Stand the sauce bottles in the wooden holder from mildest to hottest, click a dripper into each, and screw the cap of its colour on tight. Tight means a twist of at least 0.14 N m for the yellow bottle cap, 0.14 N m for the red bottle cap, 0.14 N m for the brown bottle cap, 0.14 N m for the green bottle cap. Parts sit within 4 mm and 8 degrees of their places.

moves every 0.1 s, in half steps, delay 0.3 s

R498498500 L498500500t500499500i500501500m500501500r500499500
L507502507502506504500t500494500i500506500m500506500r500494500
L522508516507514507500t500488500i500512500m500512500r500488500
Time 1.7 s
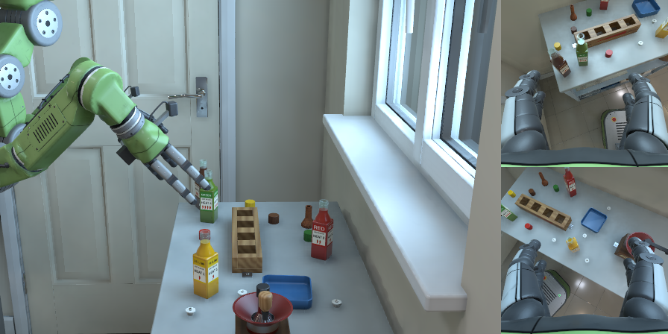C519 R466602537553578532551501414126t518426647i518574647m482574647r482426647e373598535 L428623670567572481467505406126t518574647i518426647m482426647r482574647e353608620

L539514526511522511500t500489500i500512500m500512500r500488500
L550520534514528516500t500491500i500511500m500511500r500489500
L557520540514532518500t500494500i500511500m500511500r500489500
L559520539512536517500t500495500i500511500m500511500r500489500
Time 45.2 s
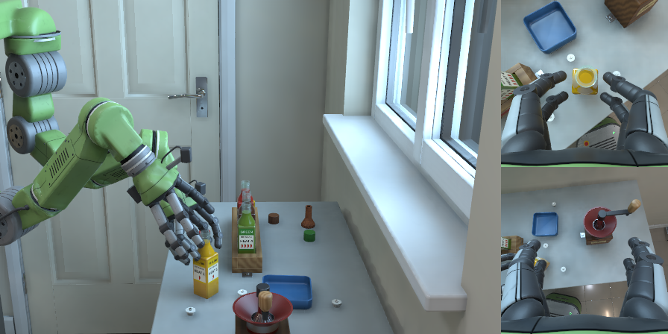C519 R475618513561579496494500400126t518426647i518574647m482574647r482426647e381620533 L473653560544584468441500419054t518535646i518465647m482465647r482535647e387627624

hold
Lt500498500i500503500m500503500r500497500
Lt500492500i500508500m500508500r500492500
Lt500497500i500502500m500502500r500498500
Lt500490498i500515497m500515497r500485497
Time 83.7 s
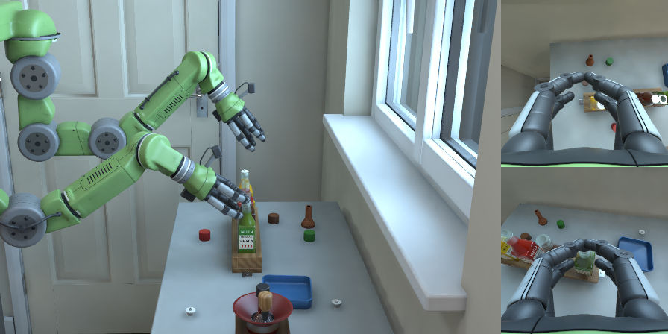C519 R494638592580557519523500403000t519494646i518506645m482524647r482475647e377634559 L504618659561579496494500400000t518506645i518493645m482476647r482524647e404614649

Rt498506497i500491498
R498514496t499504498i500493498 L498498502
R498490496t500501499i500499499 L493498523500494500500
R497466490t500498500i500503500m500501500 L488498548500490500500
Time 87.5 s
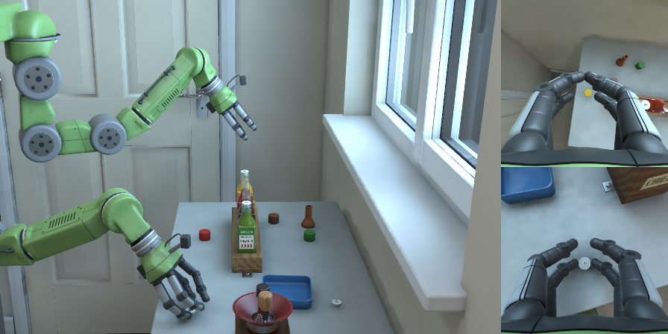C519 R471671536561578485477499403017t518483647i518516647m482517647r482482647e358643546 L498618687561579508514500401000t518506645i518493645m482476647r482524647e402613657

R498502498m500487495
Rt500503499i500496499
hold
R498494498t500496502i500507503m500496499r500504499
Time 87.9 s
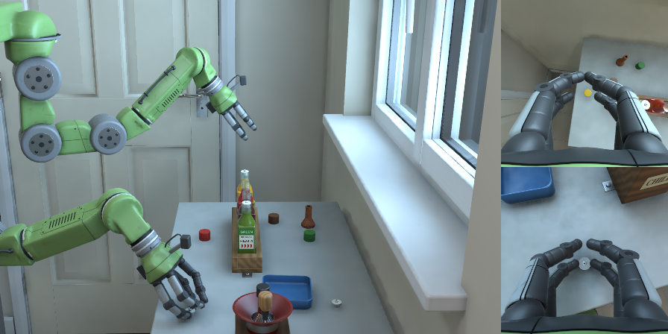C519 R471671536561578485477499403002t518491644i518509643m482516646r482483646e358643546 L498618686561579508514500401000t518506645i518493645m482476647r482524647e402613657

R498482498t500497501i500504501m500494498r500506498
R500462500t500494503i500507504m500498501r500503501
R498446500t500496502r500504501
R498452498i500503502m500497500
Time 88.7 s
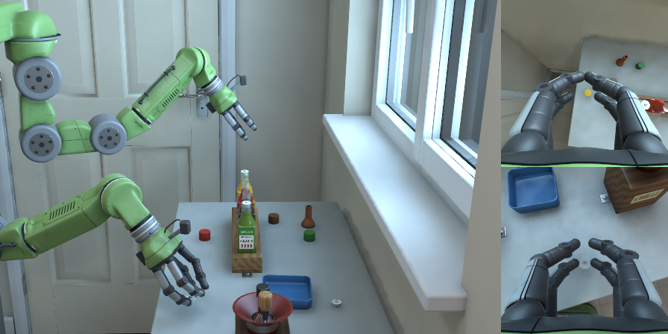C519 R471663536561578485477499403012t518487647i518514647m482517648r482483648e360641546 L498618686561579508514500401000t518506645i518493645m482476647r482524647e402613657

Rm500493498
R498498504m500493497r500507497
R501488522500498500500m500492497
R505476546500496500500r500508497
R510466571502494500500m500492497r500508497
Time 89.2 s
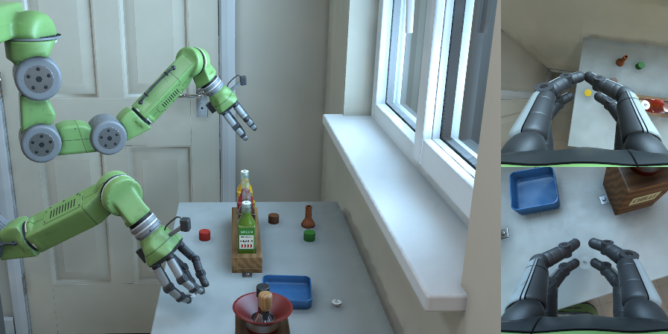C519 R471662536561578485477499403012t518486647i518514647m482517648r482484648e361640546 L498618686561579508514500401000t518506645i518493645m482476647r482524647e402613657

R515462589502492500500m500491497r500509497
R515460595500492502500r500509496
R515458595500492502500m500490497
R515458595502492500500m500490496r500510496
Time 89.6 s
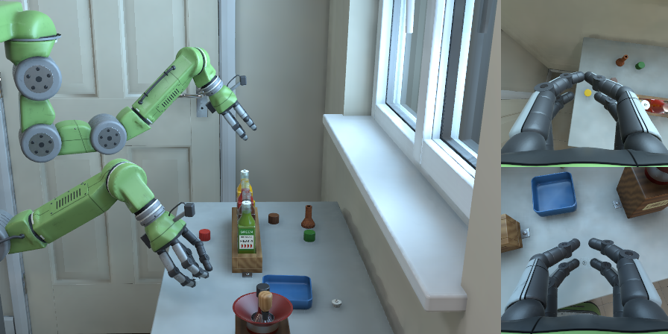C519 R473657547561578488480500402012t518486647i518514647m482516647r482484648e363639548 L498618686561579508514500401000t518506645i518493645m482476647r482524647e402613657

R517458595502492500500
R520456596500492500500m500489496
R520456596500490500500r500511496
R519458594502490500500m500489496
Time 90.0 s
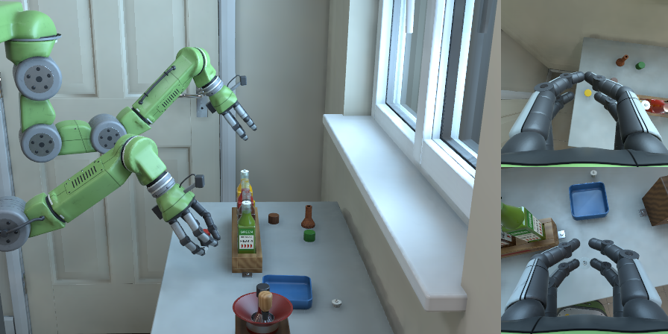C519 R477648568561578491486500401012t518486647i518514647m482516647r482484647e370634554 L498618686561579508514500401000t518506645i518493645m482476647r482524647e402613657

R519458594502492500500m500488496r500512496
R521458594502492500500
R525458594502492500500m500487496
R531460593502492498500r500513496
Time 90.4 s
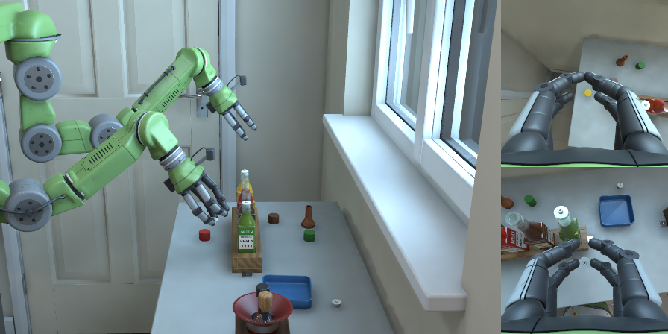C519 R481640588561579495492500400012t518486647i518514647m482516647r482484647e379627563 L498618686561579508514500401000t518506645i518493645m482476647r482524647e402613657

R533462593502492498500m500487495r500513495
R537464590502492498500m500487495
R538466586500492498500m500486495r500514495
R536474578500492498500
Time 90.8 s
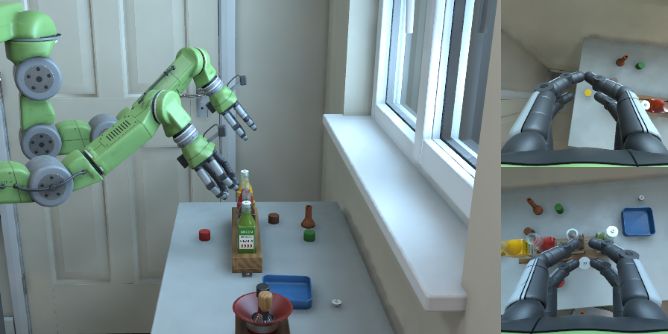C519 R487632609562579498497500400012t518486647i518514647m482516647r482484647e387617574 L498618686561579508514500401000t518506645i518493645m482476647r482524647e402613657

R528486565502494498500m500486494r500515495
R516504536m500485494
R505518511r500515494
R498516498r500516494
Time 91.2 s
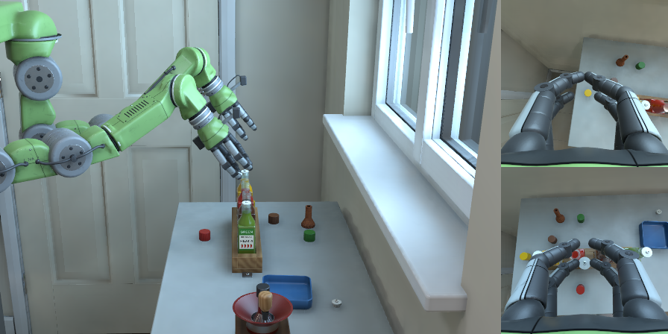C519 R495626627562579500502499400012t518486647i518514647m482516647r482484647e395604584 L498618687561579508514500401000t518506645i518493645m482476647r482524647e402613657

Rm500485494
R498498498
Rm500484494r500517493
R498500498
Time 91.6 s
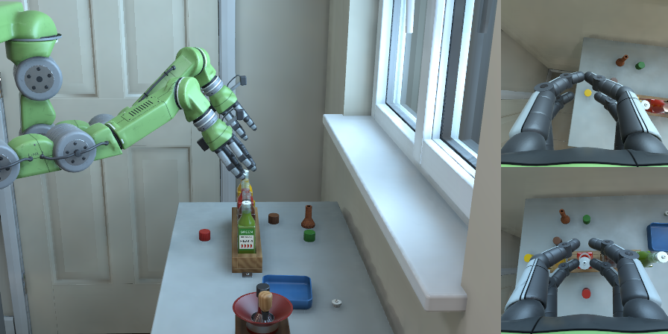C519 R497628630562578501502500400012t518486647i518514647m482516647r482484647e397602587 L498618686561579508514500401000t518506645i518493645m482476647r482524647e402613657

Rm500484493
Rr500518493
Rm500483493
Rr500518492
Rr500519492
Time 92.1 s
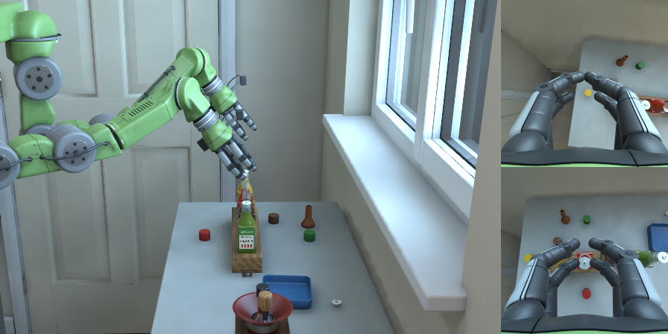C519 R497629630562578502503500400012t518486647i518514647m482516647r482484647e397602587 L498618687561579508514500401000t518506645i518493645m482476647r482524647e402613657

hold
Rm500482493
R500500498r500519492
R502500498r500520492
R506502499m500481492
R506502499
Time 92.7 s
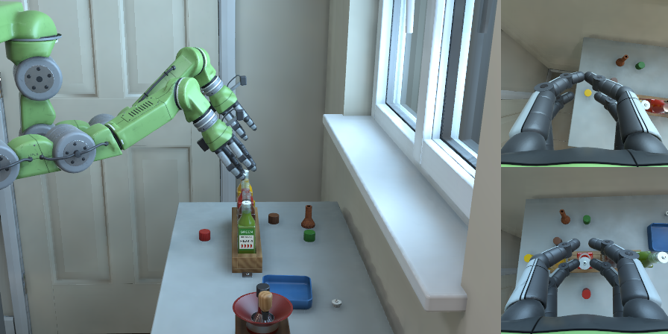C519 R497629630562578502503500400012t518486647i518514647m482516647r482484647e397602587 L498618686561579508514500401000t518506645i518493645m482476647r482524647e402613657

R506502499r500520491
R504506498r500521491
R500508498m500480492
R498508496
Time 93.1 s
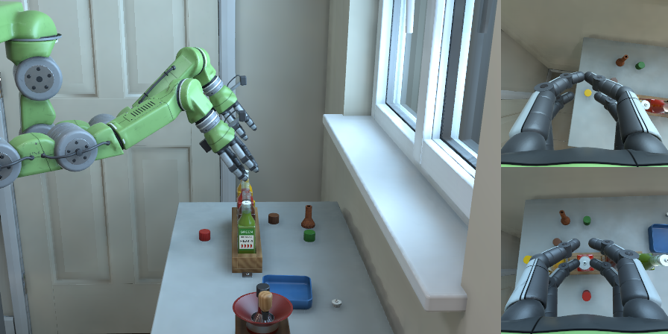C519 R499630630562578502503500400012t518486647i518514647m482516647r482484647e398601587 L498618686561579508514500401000t518506645i518493645m482476647r482524647e402613657

R498510498m500480491
R498510498
R496508498m500479491r500522491
Rr500522490
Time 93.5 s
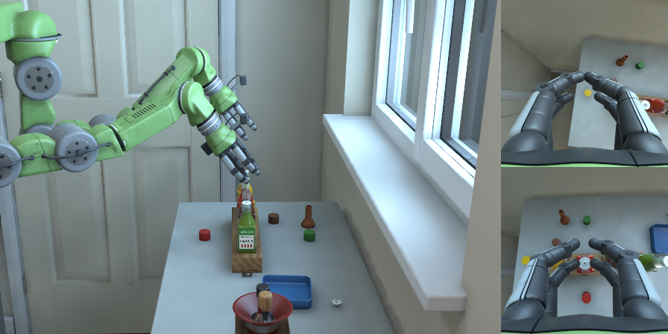C519 R499632630562578502503500400012t518486647i518514647m482516647r482484647e398602587 L498618686561579508514500401000t518506645i518493645m482476647r482524647e402613657

hold
Rm500479491
Rt500506499i500495499m500501499r500500499
Rm500502500r500498500
Rt500506499m500502500
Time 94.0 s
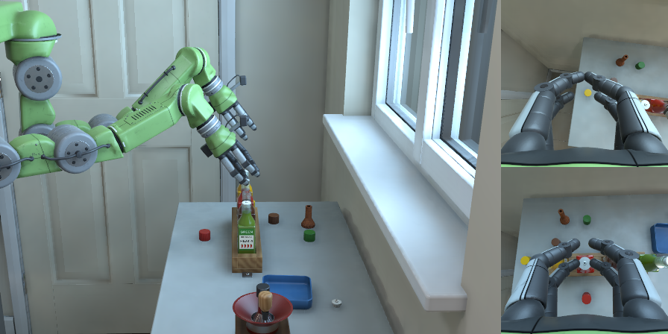C519 R499632630563578502503500400012t518486647i518514647m482515647r482485647e398602587 L498618686561579508514500401000t518506645i518493645m482476647r482524647e402613657

Rt500505499i500495499m500502500r500498500
Ri500495498m500502499r500498499
Rm500502499r500498499
Rm500504500r500496500
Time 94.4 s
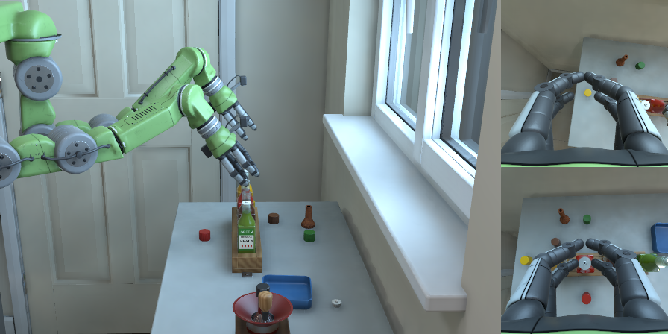C519 R499633630562578502503500400001t518493646i518510646m482518647r482482647e398602587 L498618686561579508514500401000t518506645i518493645m482476647r482524647e402613657

R498496498m500505501r500495501
Ri500497499
hold
Rm500501500
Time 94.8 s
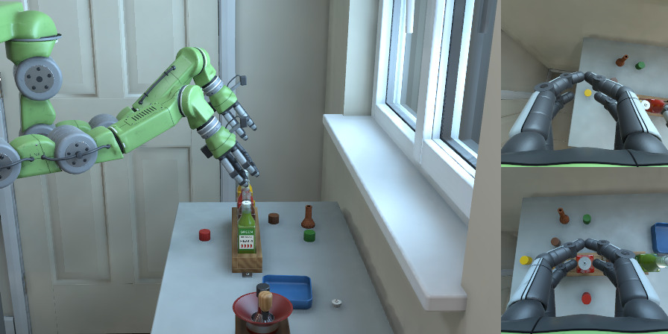C519 R499633630562578502503500400000t518494645i518508645m482521646r482479646e398603587 L498618686561579508514500401000t518506645i518493645m482476647r482524647e402613657

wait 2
R478498499e502496502 Le506508503
R462500499
R460504499
R472510499
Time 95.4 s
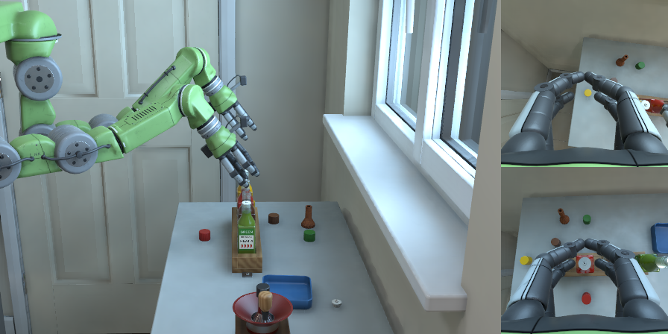C519 R499633630562578502503500400000t518494646i518508645m482524647r482476647e398602587 L498618686561579508514500401000t518506645i518493645m482476647r482524647e402613657

R486514498
R494518499
R498518498
R498518498i500497499
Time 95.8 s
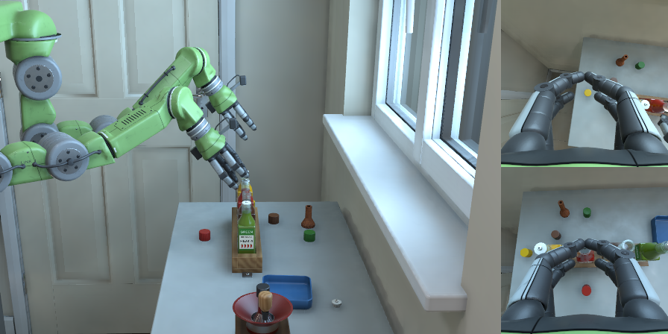C519 R492635630562578502503500400000t518494646i518508645m482524647r482476647e393606585 L498618686561579508514500401000t518506645i518493645m482476647r482524647e402614657

R496524498t500502500i500494499
R498528498t499502499i500492498
R498528498t499503499i500490497
Rt499504498i500489496
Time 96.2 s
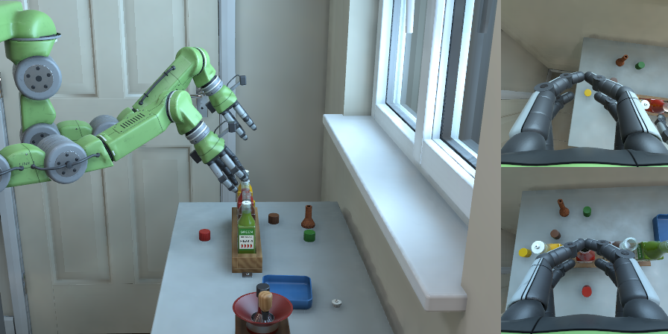C519 R492636630564577502502501400000t519495645i518507645m482524647r482476647e392608585 L497618686561579508514500401000t518506645i518493645m482476647r482524647e402614657

Ri500488496
Rt498505498i500487495
R498522498t499503499i500496499
R498498496t500501500i500499500
R497468490t500499500i500502500
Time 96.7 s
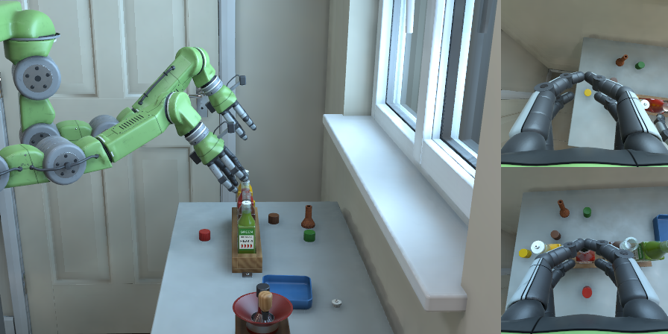C519 R492637630564577502502501400000t519494645i518506645m482524647r482476647e392609585 L497618686561579508514500401000t518506645i518493645m482476647r482524647e402614657

R496440466498502504500t500493500i500508500m500503500r500497500
R493424438500506502500t500485501i500514501m500507500r500493500
R487448409500510502500t500482501i500518502m500511500r500489500
R485474391500512502500m500508500r500493500
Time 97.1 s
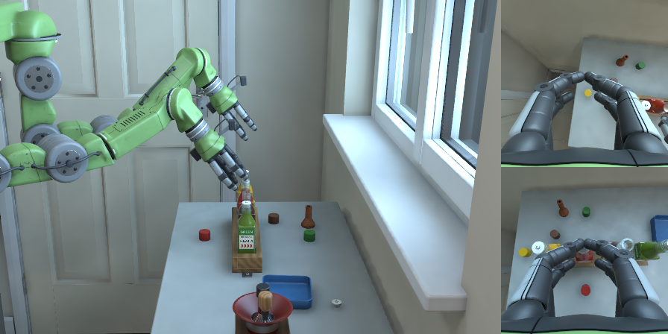C519 R492633629563578502503500400000t519493645i518507645m482524647r482476647e392607585 L498619687560579508514500401000t518506645i518493645m482476647r482524647e402614657

R486492385498512502500t500493500m500503499r500497499
R489494387498512502500i500504500m500498500r500502500
R491494386498514502500i500501500m500496500r500504500
R488494385500514502500m500495500r500504500
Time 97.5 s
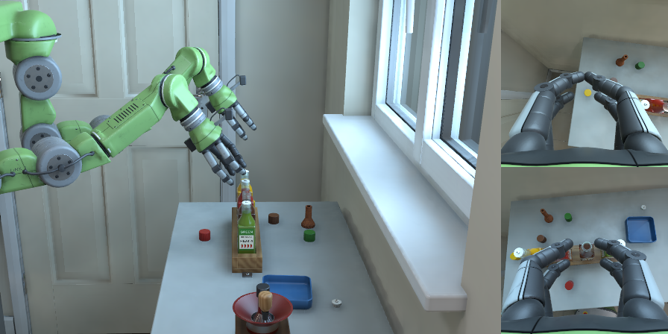C519 R490624610562578498496501400033t519475646i518524647m482534647r482467647e391607578 L497618686561579508514500401000t518506645i518493645m482476647r482524647e402614657

R486494385500514500500m500495500r500505500
R486492383498514500500m500496500
R488492383498512500500m500497500e495514458
R488494385498512500500e497514458 Le504502502
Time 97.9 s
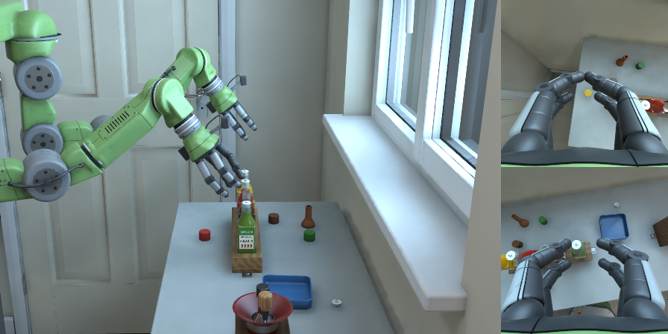C519 R489623586561579492487500401036t519474646i518526647m482530647r482471647e388611567 L498618687561579508514500401000t518506645i518493645m482476647r482524647e402614657

R489494387500514500500
R489492387500514500500
R487494387498512500500
R487494387498512500500
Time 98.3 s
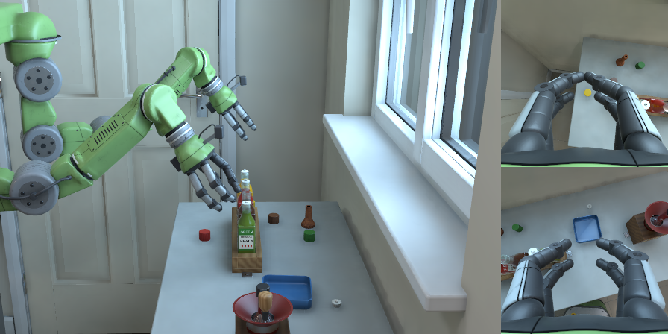C519 R487622562560579486478500402036t519474646i518526647m482526647r482474647e386615558 L498618686561579508514500401000t518506645i518493645m482476647r482524647e403615658

R487492387498512498500
R489492387500514498500
R489494387500514498500
R487494387498512498500
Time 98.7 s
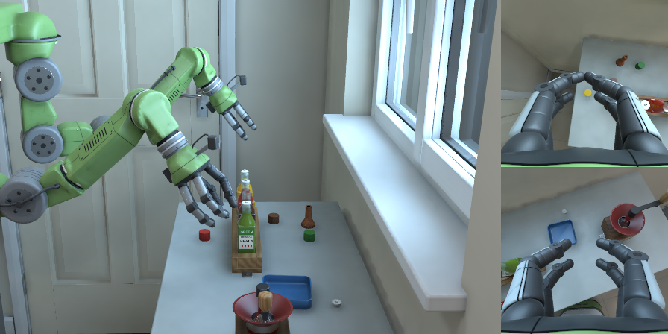C519 R485620538559579481469500405036t519474646i518526647m482526647r482474647e384615549 L498618686561579508514500401000t518506645i518493645m482476647r482524647e403615658

R487492387498512498500
R487492389498512498500
R488494397498512496500
R489496411500510498500
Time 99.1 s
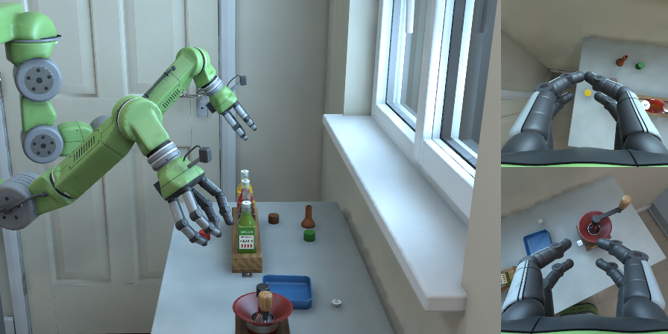C519 R483619514558578475461500408036t519474646i518526647m482526647r482474647e384615540 L498618686561579508514500401000t518506645i518493645m482476647r482524647e403615658

R492496434500508498500
R493494459
R496498480498502498500
hold
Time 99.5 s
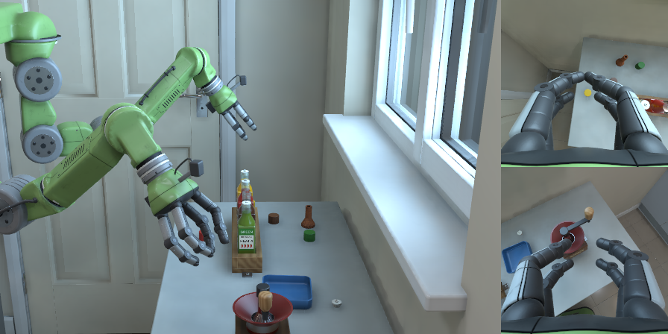C519 R481618493557577471454500411036t519474646i518526647m482526647r482474647e384613532 L498618686561579508514500401000t518506645i518493645m482476647r482524647e403615658

hold
hold
hold
hold
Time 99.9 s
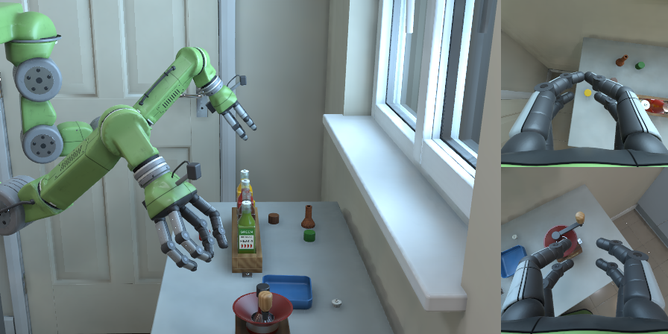C519 R481618490557576470453500412036t519474646i518526647m482526647r482474647e385613530 L498618686561579508514500401000t518506645i518493645m482476647r482524647e402615658

B503501503
B511505510
B523511521
B534518531
B543522539
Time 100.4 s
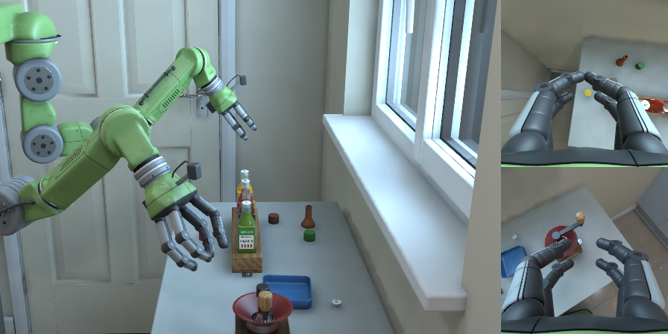C519 R481618490557576470453500412036t519474646i518526647m482526647r482474647e385613530 L498618687561579509514500401000t518506645i518493645m482476647r482524647e403615658

B548525544
B549526547
B548525545
B543522540
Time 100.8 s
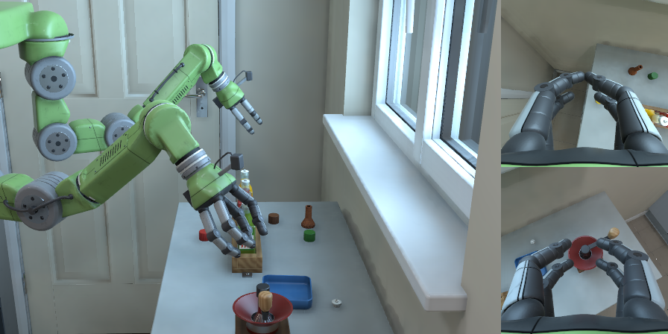C519 R503618505559576475461500408036t519474646i518526647m482526647r482474647e405613538 L503617702560579514522500402000t518506645i518493645m482476647r482524647e412615666

B534518532
B524512523
B512506512
hold
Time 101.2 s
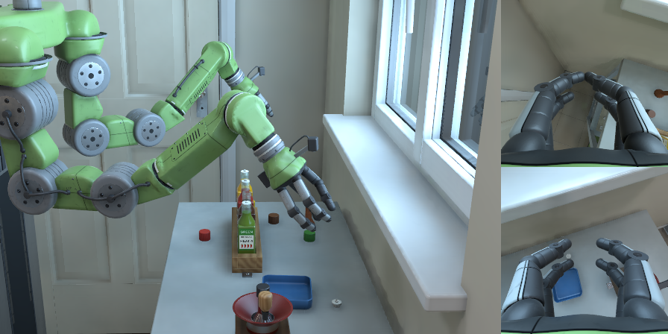C519 R537618534562577482473499404036t519474646i518526647m482526647r482474647e433613553 L512619730557579521534500406000t518506645i518493645m482476647r482524647e424615681

hold
hold
hold
hold
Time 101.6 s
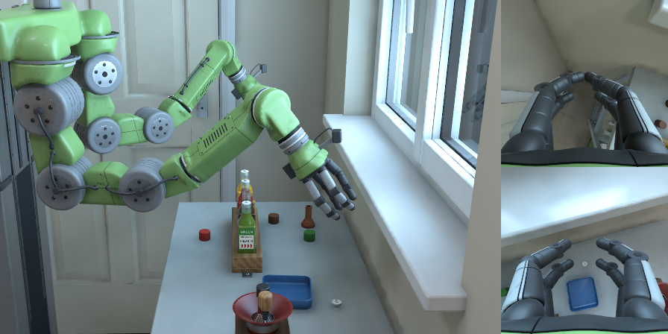C519 R546618545563577485477499403036t519474646i518526647m482526647r482474647e442613559 L513618740556579523538500408000t518506645i518493645m482476647r482524647e427615687

hold
hold
R494496497
hold
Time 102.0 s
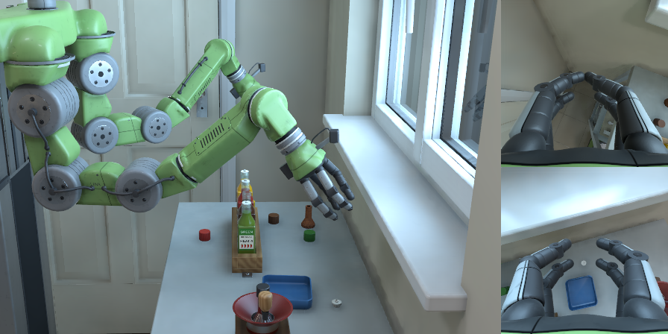C519 R546618544563576485477500403036t519474646i518526647m482526647r482474647e442613559 L512618739556579524538500408000t518506645i518493645m482476647r482524647e427615687

hold
R502522500
R504548502
R504572502
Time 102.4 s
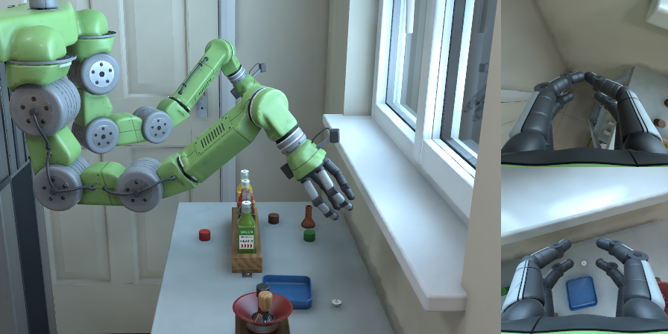C519 R545618544563576485477500403036t519474646i518526647m482526647r482474647e442613559 L512618739557579524538500408000t518506645i518493645m482476647r482524647e427615687

R504586502
R506594501
R506596501
R506596503
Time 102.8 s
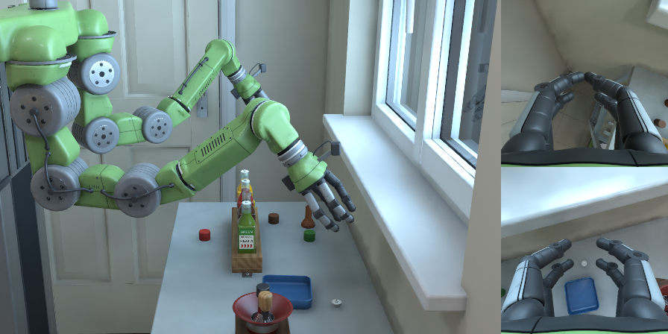C519 R547627545562577485477500403036t519474646i518526647m482526647r482474647e441617559 L512618739556579523538500408000t518506645i518493645m482476647r482524647e427615687

R506592503
R506580501
R504566502500498498500
R502548502
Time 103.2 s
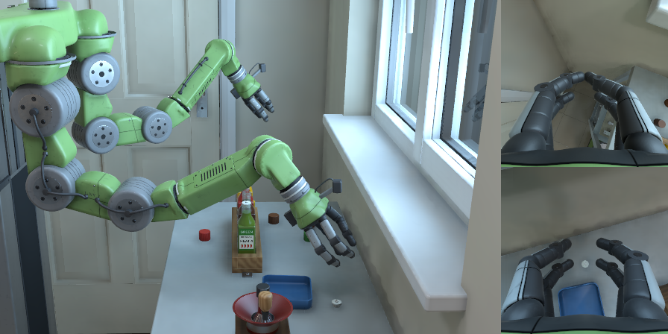C519 R548647545562577485477500403036t519474646i518526647m482526647r482474647e437625560 L512618739556579524538500408000t518506645i518493645m482476647r482524647e427615687

R500530500
R498514498
hold
hold
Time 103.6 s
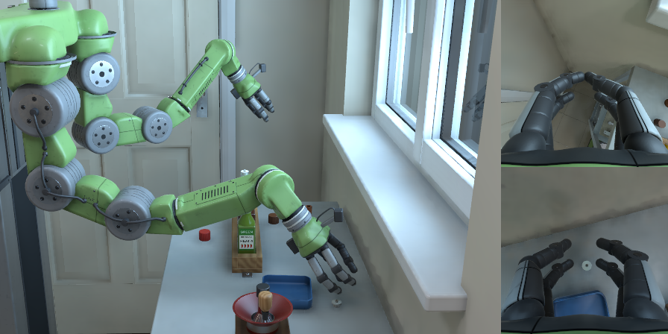C519 R550662546563576485478500402036t519474646i518526647m482526647r482474647e435630560 L512618739556579524538500408000t518506645i518493645m482476647r482524647e427615687

hold
R496518497
R491536493500502500500
R491540493
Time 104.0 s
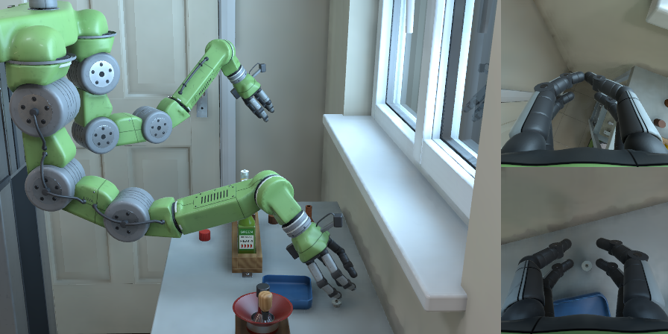C519 R550664546563576485478500402036t519474646i518526647m482526647r482474647e435631560 L512618739556579524538500408000t518506645i518493645m482476647r482524647e427615687

R496530497
R498516498
hold
hold
